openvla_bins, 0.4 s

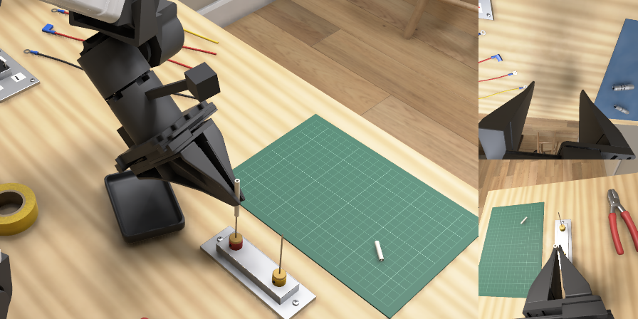R -6 34 789, 55 82 18, -62 54 -57, 4. L -361 -343 1154, -6 75 66, -62 -54 56, 75. Camera 664, 1 -72 -69

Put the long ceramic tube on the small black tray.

128 109 110 129 128 129 8 128 128 128 128 128 128 255
